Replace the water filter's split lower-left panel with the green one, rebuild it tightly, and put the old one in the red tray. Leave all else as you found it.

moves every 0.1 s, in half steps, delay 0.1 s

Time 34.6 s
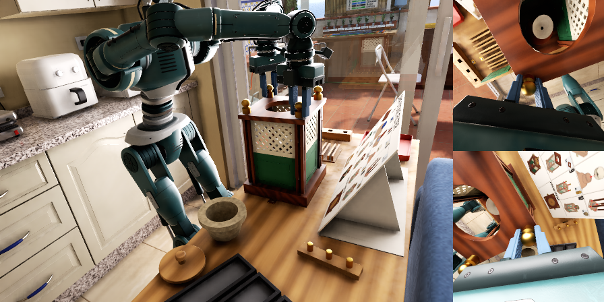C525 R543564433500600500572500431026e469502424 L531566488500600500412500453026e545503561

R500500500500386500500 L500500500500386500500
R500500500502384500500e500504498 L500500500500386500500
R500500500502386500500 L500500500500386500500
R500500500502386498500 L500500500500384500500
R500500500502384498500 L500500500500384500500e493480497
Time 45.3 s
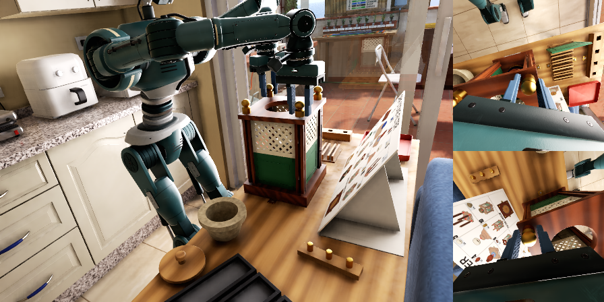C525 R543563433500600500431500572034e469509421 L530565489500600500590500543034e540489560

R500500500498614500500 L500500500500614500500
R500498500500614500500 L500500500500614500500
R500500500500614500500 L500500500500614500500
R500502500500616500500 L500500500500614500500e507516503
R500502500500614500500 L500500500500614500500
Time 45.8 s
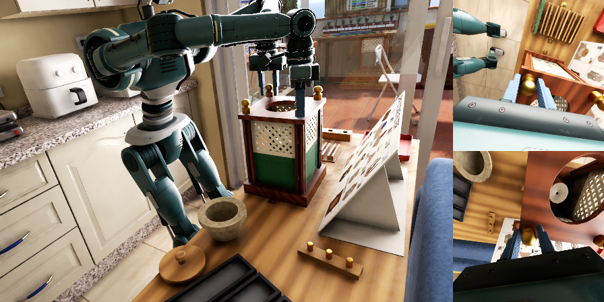C525 R543563433500600500537500593034e469506422 L530565489500600500577500436034e543495561

R500500500500614500500 L500500500500614500500
R500500500500614502500 L500500500500614502500e504516501
R500498500500614502500 L500500500500614500500
R500498500498614500500 L500500500500614500500
R500500500498614500500e501484506 L500502500500614500500e504514499
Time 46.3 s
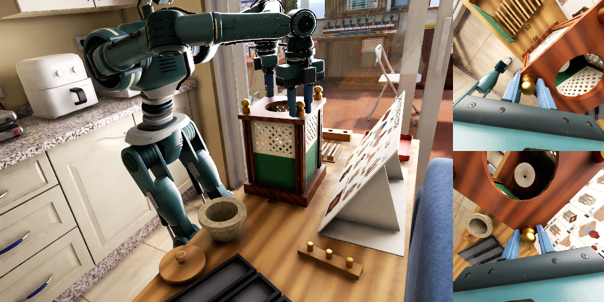C525 R544563433500600500597500525034e469505422 L531565489500600500494500400034e544499561

R500502500500614500500 L502500500500614500500
R500500500500616500500 L500500500500616500500
R498500500500616502500 L500500500500616500500
R500500500500606502500 L500500500500606500500e502510500
R500500500500568500500 L500500500500568500500
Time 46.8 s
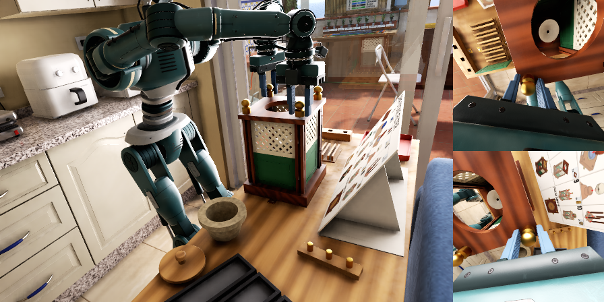C525 R543563433500600500565500424034e469501424 L531565489500600500407500463034e545504561

R500500500500526500500 L500500500500526500500
hold
R500500500500500500466 L500500500500500500466
hold
hold
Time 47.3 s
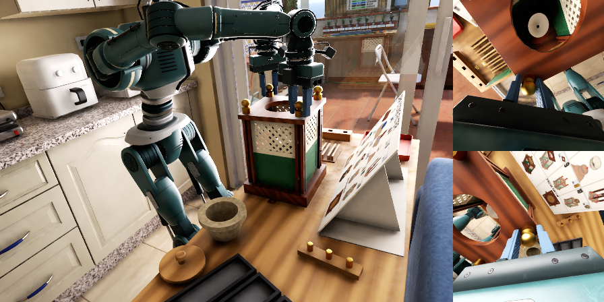C525 R543563433500600500555500417029e469501424 L531565489500600500403500474027e545504561

hold
hold
hold
R500500500500454500500 L500500500500454500500
R500500500500406500500 L500500500500406500500e496484499
R500498500500386500500 L500500500500386500500
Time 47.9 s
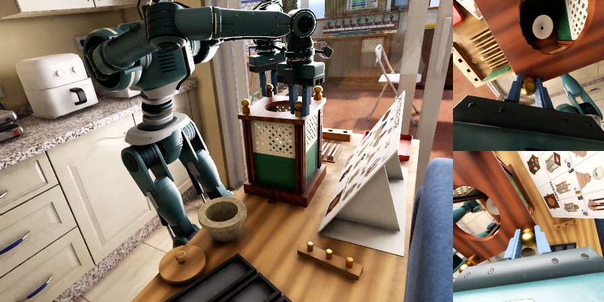C525 R543563433500600500572500430026e469501424 L531565489500600500411500454026e545504561

R500498500502386500500 L500498500500386500500
R500498500502386500500 L500498500500386500500
R500498500500386500500 L500498500500386500500
R500498500502386498500 L500498500500386500500e496482499
R500498500502386500500 L500498500500386500500
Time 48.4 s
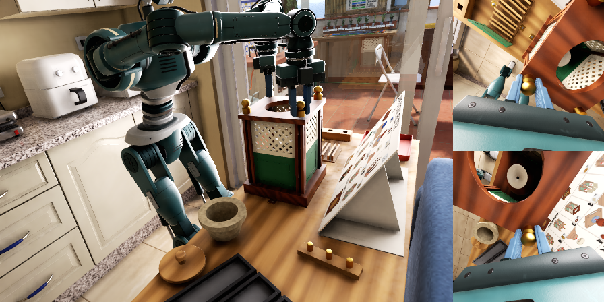C525 R543563433500600499596500527026e469504423 L531565489500600500495500400026e544500561

R500496500500386500500 L498498500500384500500
R500496500500386498500 L498498500500386500500e493480497
R500496500502384500500 L500498498500386500500
R500496500502384500500 L500498498500386500500
R500496502502386500500 L500498500500384500500e491478498
